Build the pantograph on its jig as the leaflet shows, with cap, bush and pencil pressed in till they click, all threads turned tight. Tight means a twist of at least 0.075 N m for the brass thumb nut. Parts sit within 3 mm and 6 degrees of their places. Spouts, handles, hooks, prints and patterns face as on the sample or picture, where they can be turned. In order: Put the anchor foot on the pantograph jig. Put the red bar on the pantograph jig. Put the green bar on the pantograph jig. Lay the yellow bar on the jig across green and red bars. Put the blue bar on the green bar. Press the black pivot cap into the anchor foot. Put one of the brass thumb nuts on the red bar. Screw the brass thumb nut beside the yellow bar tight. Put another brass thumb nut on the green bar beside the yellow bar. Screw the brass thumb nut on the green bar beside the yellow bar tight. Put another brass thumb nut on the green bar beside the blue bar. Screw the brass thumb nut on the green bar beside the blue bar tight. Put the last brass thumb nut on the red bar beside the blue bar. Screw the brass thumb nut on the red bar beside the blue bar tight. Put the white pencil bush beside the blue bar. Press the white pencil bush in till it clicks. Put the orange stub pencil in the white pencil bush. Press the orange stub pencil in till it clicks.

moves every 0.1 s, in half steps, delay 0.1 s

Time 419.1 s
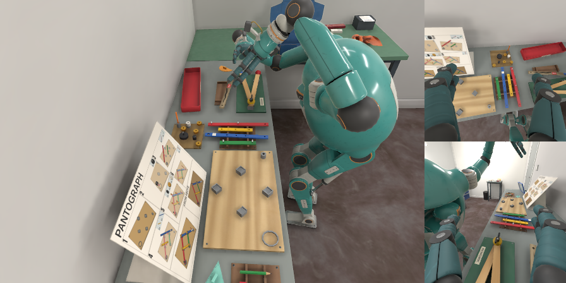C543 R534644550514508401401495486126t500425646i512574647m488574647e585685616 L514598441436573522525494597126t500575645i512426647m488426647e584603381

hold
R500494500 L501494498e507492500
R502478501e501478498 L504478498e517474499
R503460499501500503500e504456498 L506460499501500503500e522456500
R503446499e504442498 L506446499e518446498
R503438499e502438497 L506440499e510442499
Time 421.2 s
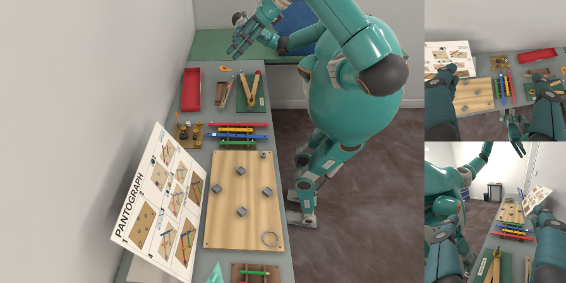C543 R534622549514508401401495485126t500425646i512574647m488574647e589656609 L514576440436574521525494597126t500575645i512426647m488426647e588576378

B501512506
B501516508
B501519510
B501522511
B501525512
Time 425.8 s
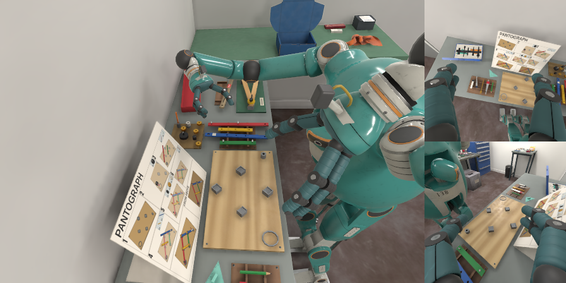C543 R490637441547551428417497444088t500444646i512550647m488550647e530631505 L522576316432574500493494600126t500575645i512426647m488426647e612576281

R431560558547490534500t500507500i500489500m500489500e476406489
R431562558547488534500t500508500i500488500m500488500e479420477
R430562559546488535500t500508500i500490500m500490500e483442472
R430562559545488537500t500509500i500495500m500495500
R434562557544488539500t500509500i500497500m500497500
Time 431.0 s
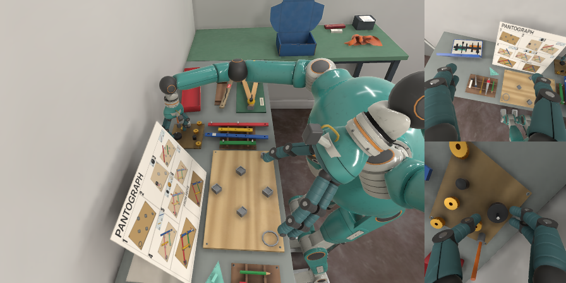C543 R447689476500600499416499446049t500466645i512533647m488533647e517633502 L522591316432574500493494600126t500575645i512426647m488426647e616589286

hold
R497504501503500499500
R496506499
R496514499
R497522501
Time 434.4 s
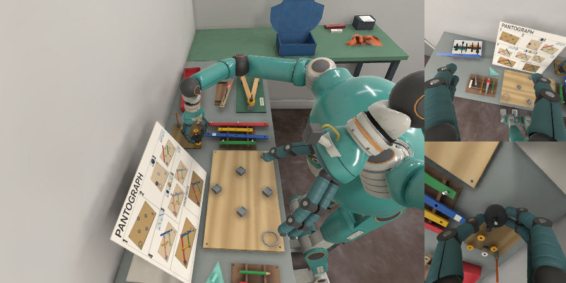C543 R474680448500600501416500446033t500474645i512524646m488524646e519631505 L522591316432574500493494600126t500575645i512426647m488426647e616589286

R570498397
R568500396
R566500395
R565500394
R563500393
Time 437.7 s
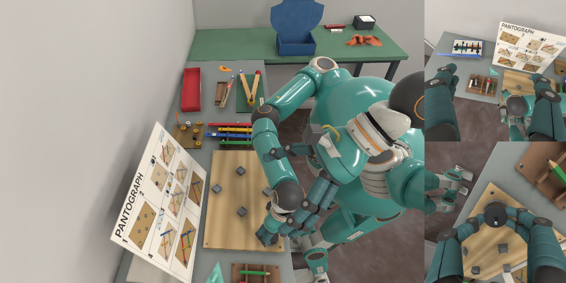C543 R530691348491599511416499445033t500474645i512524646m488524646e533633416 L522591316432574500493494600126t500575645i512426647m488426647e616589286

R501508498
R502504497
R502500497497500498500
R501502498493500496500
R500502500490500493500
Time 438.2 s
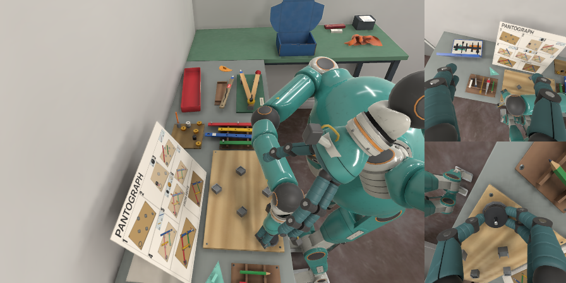C543 R530692348493599509416499445032t500474645i512524646m488524646e533634417 L522591316432574500493494600126t500575645i512426647m488426647e616589286

R499502502488500492500
R498504503488500492500
R498506503490500493500e482506524
hold
hold
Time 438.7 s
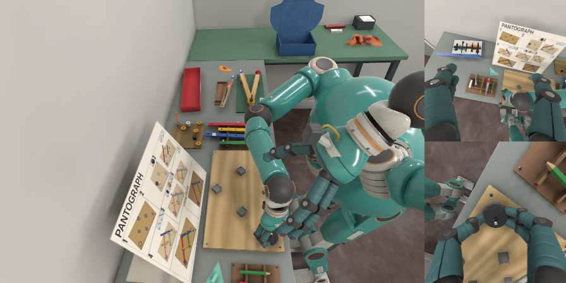C543 R530692348498600499416498445032t500474645i512524646m488524646e528636423 L522591317432574500493494600126t500575645i512426647m488426647e616589286

hold
R499494502
R499482502
R500472500
R502468501
R503474507
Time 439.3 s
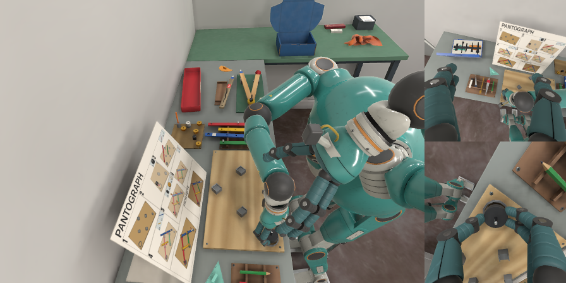C543 R530688348498600500416499445032t500474645i512524646m488524646e528633423 L522591316432574500493494600126t500575645i512426647m488426647e616589286

R505482511
R504490508
hold
hold
hold
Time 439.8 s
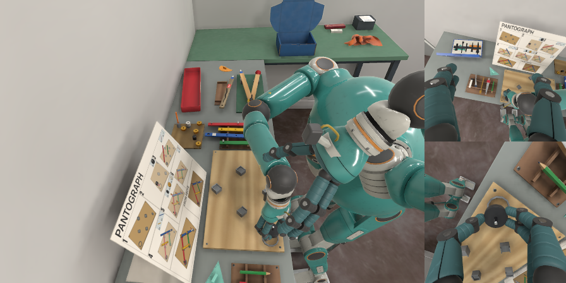C543 R531685349498600500416499445032t500474645i512524646m488524646e527632424 L522591316432574500493494600126t500575645i512426647m488426647e616589286

hold
R500500500502500501500
R499502497505500503500
R498510492512500508500
R497520491517500511500
R498524492512500510500
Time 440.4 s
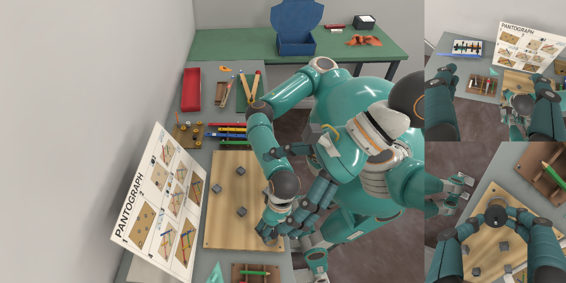C543 R531687348494599508416499445032t500474645i512524646m488524646e531631419 L522591316432574500493494600126t500575645i512426647m488426647e616589286

R499524494507500507500
R498518499
R500512500
R501506498
R502504497
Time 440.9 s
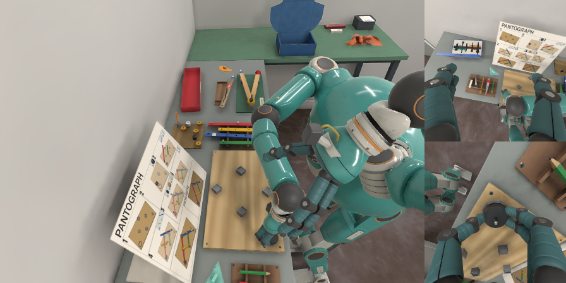C543 R530691348490599511416498445032t500474645i512524646m488524646e533633416 L522591316432574500493494600126t500575645i512426647m488426647e616589286

R502502497497500498500
R501500498493500496500
R500502500490500493500
R499504502487500491500
R498504503487500491500
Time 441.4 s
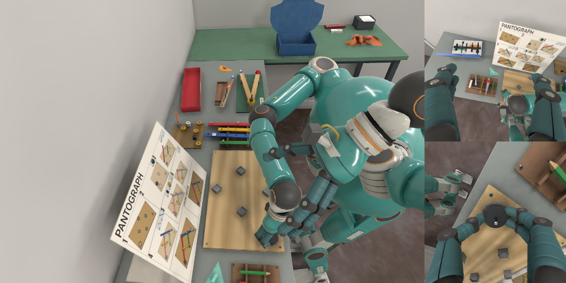C543 R530692348495600504416498446032t500474645i512524646m488524646e530635420 L522591317432574500493494600126t500575645i512426647m488426647e616589286

R498506503490500493500
hold
R501504503499500497500
hold
hold
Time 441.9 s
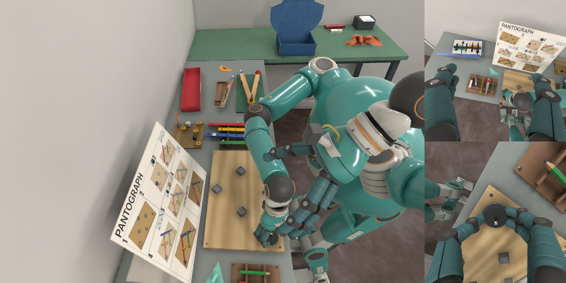C543 R530692348498600499416498446032t500474645i512524646m488524646e528636423 L522591316432574500493494600126t500575645i512426647m488426647e616589286

R500494500
R500482500
R500470500
R501468503
R503474507e494480506
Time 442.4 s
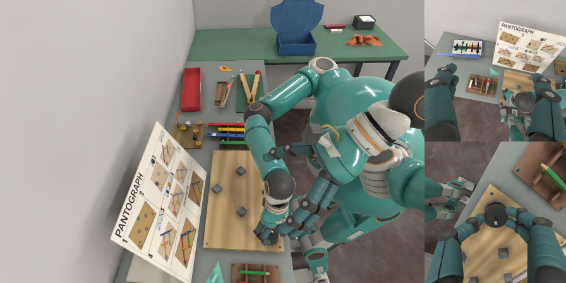C543 R530687348498600500416498446032t500474645i512524646m488524646e528634423 L522591316432574500493494600126t500575645i512426647m488426647e616589286

R505482511
R504490508
hold
hold
R500500500
hold
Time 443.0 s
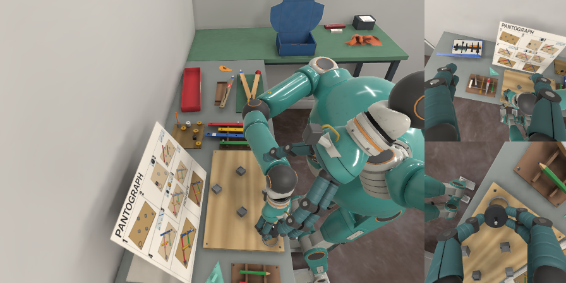C543 R531685350498600500416499446032t500474645i512524646m488524646e527632424 L522591316432574500493494600126t500575645i512426647m488426647e616589286

hold
R498502499503498502500
R498504496507500504500
R498510492512500508500
R497518491515500510500
R498524492513500509500
R498524496508500505500
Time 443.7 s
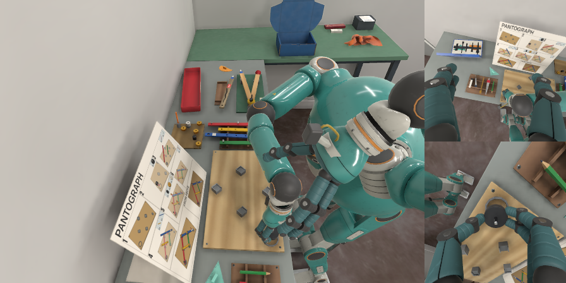C543 R530688348493599509416499445032t500474645i512524646m488524646e532631417 L522591316432574500493494600126t500575645i512426647m488426647e616589286

R498520499
R500512500
R502506497
hold
R502502497497500498500
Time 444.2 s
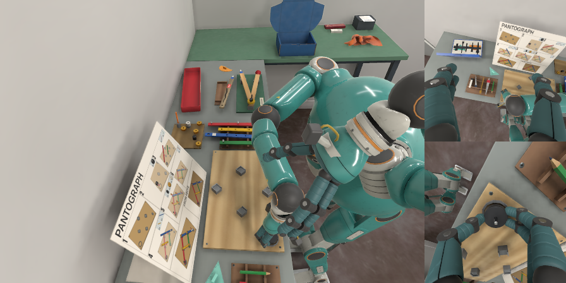C543 R530692348491599511416499445032t500474645i512524646m488524646e534632416 L522591316432574500493494600126t500575645i512426647m488426647e616589286

R501502498493500496500
R500502500488500492500
R499504502487500491500
R498504503488500492500
R498506503490500493500
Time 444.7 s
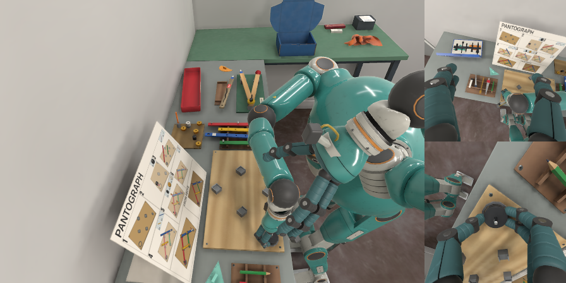C543 R530692348496600503416498445032t500474645i512524646m488524646e529635421 L522591317432574500493494600126t500575645i512426647m488426647e616589286

hold
hold
hold
R500506500501500498500t500510497i500492498m500493498
Rt500501500i500499500m500500501
Rt500499500i500502500m500502500
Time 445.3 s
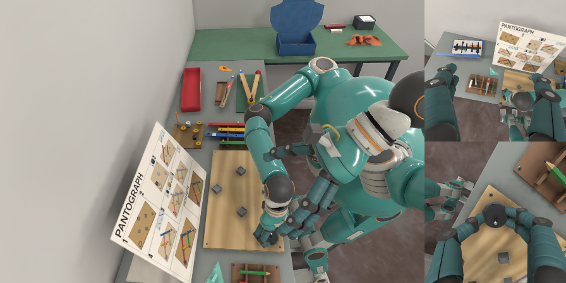C543 R530692348498600500416498445034t500473645i512524646m488524646e528636423 L522591317432574500493494600126t500575645i512426647m488426647e616589286

Rt500498500i500503500m500503500
Rt500498499i500505500m500505500
Rt500495500i500508501m500508501
R499504502t500495500i500509501m500510501
Rt500497501m500510502
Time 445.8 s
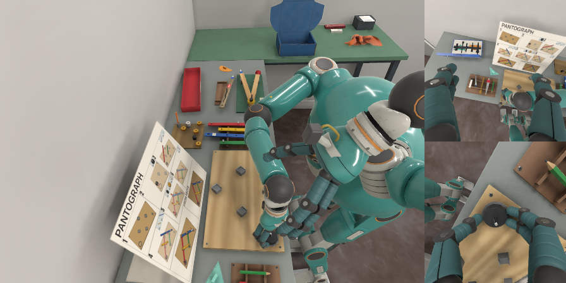C543 R530693348498600500416499445046t500467645i512531647m488530646e528636423 L522591316432574500493494600126t500575645i512426647m488426647e616589286

R500502500i500502500m500504500
hold
Rm500498500
Rm500499500
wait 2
R500494500
R500486500
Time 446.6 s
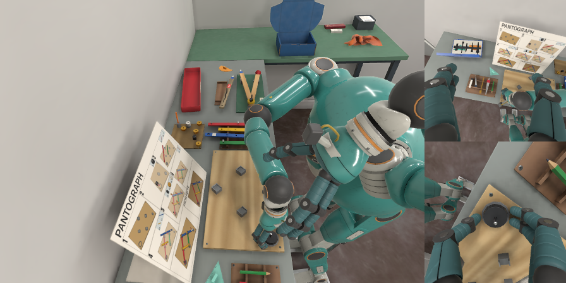C543 R530693348499600500416499445050t500466646i512533647m488533646e528636423 L522591316432574500493494600126t500575645i512426647m488426647e616589286

R500470500
R500456500
R499448502
R500450500
R500464500
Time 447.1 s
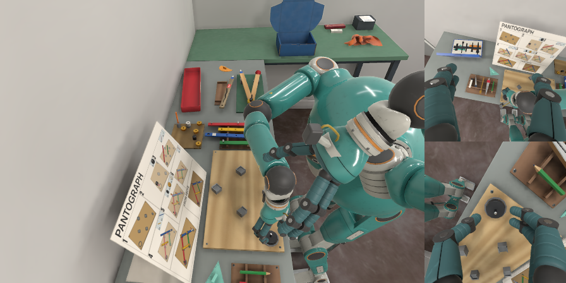C543 R530681348499600500416499445050t500466646i512533647m488533646e528630423 L522591316432574500493494600126t500575645i512426647m488426647e616589286

R498480499
Re499490502
hold
hold
R502500501
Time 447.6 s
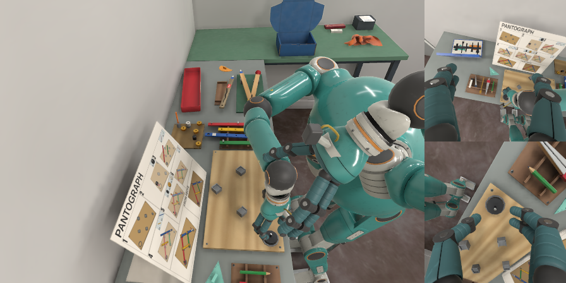C543 R530679348499600500416499445050t500466646i512533647m488533646e528628422 L522591316432574500493494600126t500575645i512426647m488426647e615589286

hold
R500500500 B499500500
B492501498
B481502496
B475502495
B481502496
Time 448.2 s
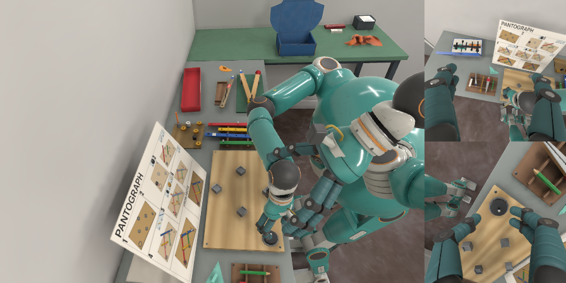C543 R536679348499600500416499446050t500466646i512533647m488533646e534628423 L528591317432574500494494600126t500575645i512426647m488426647e621589285

hold
hold
hold
hold
hold
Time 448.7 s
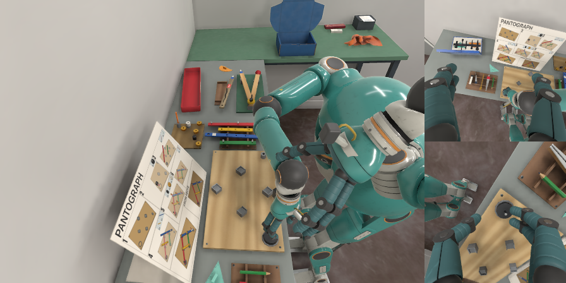C543 R537679348499600500415499447050t500466646i512533647m488533646e536628423 L529591317432574500494494600126t500575645i512426647m488426647e622589285

hold
hold
hold
hold
hold
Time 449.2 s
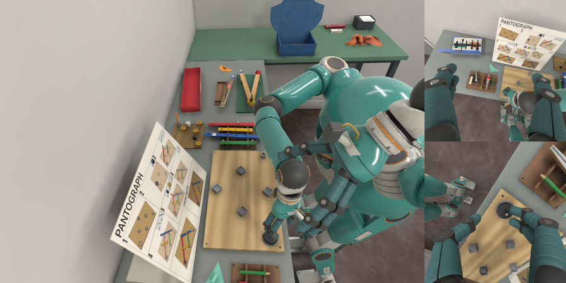C543 R537679348499600500416499446050t500466646i512533647m488533646e536628423 L529591317432574500494494600126t500575645i512426647m488426647e622589285

R500494507500498500500t500509500i500492500m500492500
R498488521500496500500t500512500i500488500m500488500
R499482549500492500500t500502499i500499500m500499500
R499482578500486500500t500507498i500495499m500495499
R497490603500480500500t500504500i500496500m500497500
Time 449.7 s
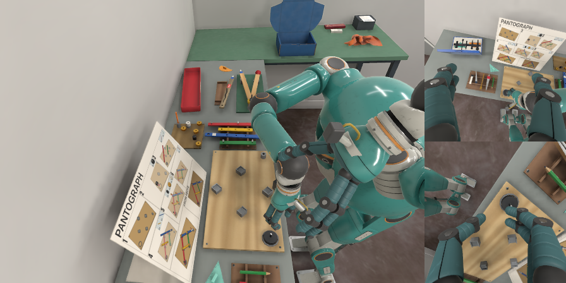C543 R538676358499600500419499441035t500474645i512526646m488526646e530628432 L529591317432574501494494600126t500575645i512426647m488426647e622589285

R497498618500478500500t500506499i500495499m500495499e452496610
R498500623500476500500t500511497i500491498m500491498e458482618
R499500626501476498500t500500501i500498500m500498500e470488619
R500502624501476498500t500503500i500497500m500498500
R500500624503476499500t500495502i500502502m500502502
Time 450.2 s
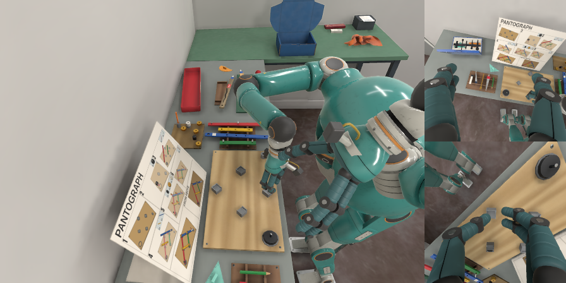C543 R537675391499600499434498425020t500482645i512519646m488519646e521627463 L529591317432574501494494600126t500575645i512426647m488426647e622589285

R499502626503476499500i500502501m500502501
R497500625501476498500
R498500623501476498500
R495500621503476499500
R477500612503476499500
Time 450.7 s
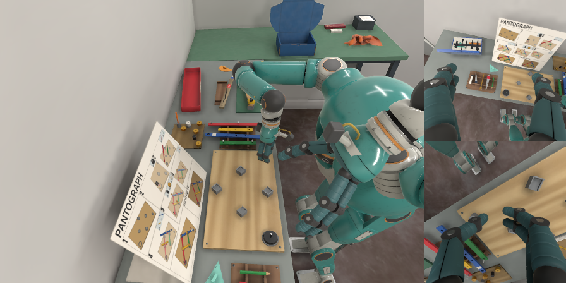C543 R537675424499600499452499412025t500479646i512521647m488521647e525629497 L529591317432574501494494600126t500575645i512426647m488426647e622589285

R458500604502476501500
R456502607500476500500
R467502619501476498500
R488500631503476499500e598470617
R505500638502476501500e620456612
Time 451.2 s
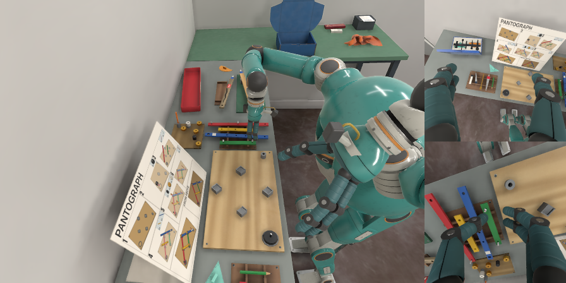C543 R529675456500600499473499404025t500479646i512521647m488521647e544626529 L529591317432574501494494600126t500575645i512426647m488426647e622589285

R522504634502478501500e635456601
R534508623502478501500
R534516594501482498500
R527522565501486498500
R516520534
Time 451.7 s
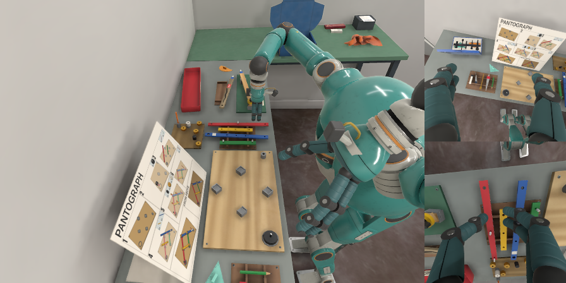C543 R537679485500600500490500400025t500479646i512521647m488521647e577613547 L529591317432574501494494600126t500575645i512426647m488426647e622589285

R506512513
hold
R500502500
hold
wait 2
R501504503
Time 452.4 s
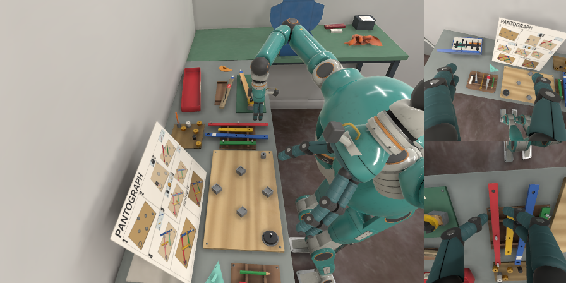C543 R537680486500600500491500400025t500479646i512521647m488521647e579612548 L529591317432574500494494600126t500575645i512426647m488426647e622589285

R502512504
R502526504
R501538503
R500546500
R498544499
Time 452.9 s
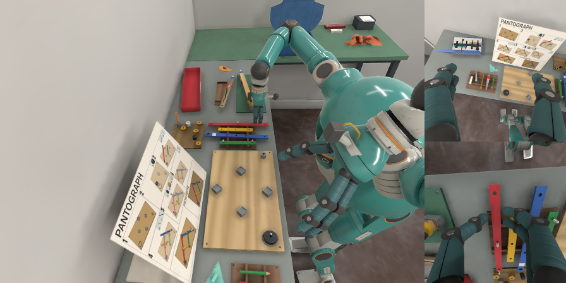C543 R538688487500600500491500400025t500479646i512521647m488521647e578615548 L529591317432574500494494600126t500575645i512426647m488426647e622589285

R500530500
R500516500
hold
R500502500
hold
